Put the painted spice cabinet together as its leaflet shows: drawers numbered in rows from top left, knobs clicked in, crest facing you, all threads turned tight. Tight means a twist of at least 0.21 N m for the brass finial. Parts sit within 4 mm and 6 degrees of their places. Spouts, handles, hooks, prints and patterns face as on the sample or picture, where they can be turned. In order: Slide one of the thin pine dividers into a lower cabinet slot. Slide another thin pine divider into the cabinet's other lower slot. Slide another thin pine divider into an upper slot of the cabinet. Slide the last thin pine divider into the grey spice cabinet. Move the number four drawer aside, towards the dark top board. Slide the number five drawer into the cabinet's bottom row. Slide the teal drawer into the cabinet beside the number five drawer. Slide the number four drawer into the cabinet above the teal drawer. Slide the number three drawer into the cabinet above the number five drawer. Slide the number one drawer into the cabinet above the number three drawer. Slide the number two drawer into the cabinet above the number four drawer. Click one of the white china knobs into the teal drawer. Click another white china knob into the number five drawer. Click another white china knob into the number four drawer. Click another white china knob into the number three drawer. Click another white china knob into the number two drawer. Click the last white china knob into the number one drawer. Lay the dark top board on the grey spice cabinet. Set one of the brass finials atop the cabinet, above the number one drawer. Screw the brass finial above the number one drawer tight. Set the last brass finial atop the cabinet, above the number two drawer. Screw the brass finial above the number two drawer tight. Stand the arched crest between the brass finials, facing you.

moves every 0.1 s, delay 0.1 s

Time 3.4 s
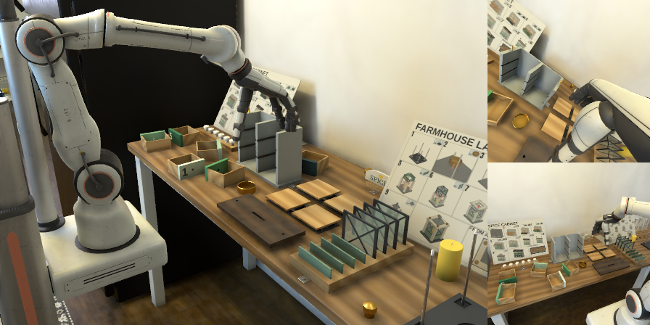C523 R510616576500600499585501553136t521484675i530648677m506649678r482650673l460647646e386541527

R500517500e500521500
R500512500e500519500
R500505499e500511500
hold
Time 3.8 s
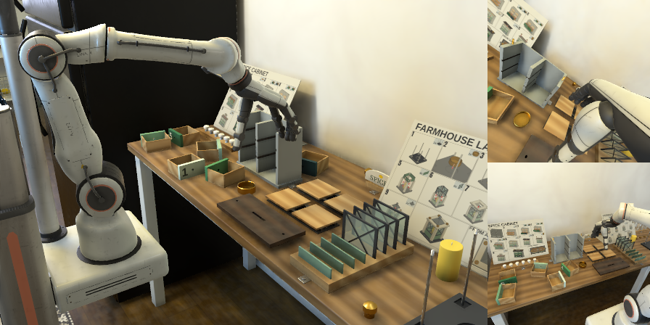C523 R510622577499600500585501553136t521484675i530648677m506649678r482650673l460647646e386550527

hold
hold
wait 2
Ri499500500m500495500
Ri496500500m500466495r500478502l501493503
